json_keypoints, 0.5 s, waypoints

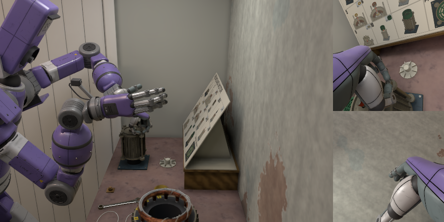R 545 -237 489, 83 53 18, 52 -85 10, 96, tips 15 -12 123, 21 106 124, 4 106 125, -13 107 122. L 516 182 162, 0 0 -100, -89 -46 -1, 1, tips 17 -34 106, 20 -57 108, 7 -44 67, -10 -40 59. Base. Camera 525 -1099 747, 7 93 -35, 100 -8 0
{"right": {"points": [444.9, -300.3, 468.1, 514.5, -187.7, 483.5, 574.7, -286.2, 494.7], "thumb": [15.0, -12.1, 123.1], "index": [21.1, 105.7, 124.2], "middle": [4.0, 106.3, 125.3], "ring": [-12.5, 106.7, 121.6]}, "left": {"points": [515.2, 182.0, 282.5, 506.3, 177.4, 162.4, 525.2, 187.2, 162.5], "thumb": [17.4, -34.0, 106.0], "index": [19.8, -56.7, 108.0], "middle": [6.7, -43.9, 67.3], "ring": [-9.7, -40.4, 59.2]}, "base": [0.0, 0.0, 0.000]}

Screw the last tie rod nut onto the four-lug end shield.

{"right": {"points": [445.3, -300.2, 468.3, 515.5, -188.0, 483.6, 575.2, -286.8, 494.8], "thumb": [14.9, -12.0, 123.1]}, "left": {"points": [518.2, 181.5, 280.5, 508.6, 186.7, 160.5, 526.9, 177.5, 160.4], "thumb": [18.5, -40.1, 102.5], "index": [20.5, -48.6, 103.5], "middle": [6.7, -44.9, 62.8], "ring": [-10.7, -42.4, 56.2]}, "base": [0.4, -0.3, 0.000]}
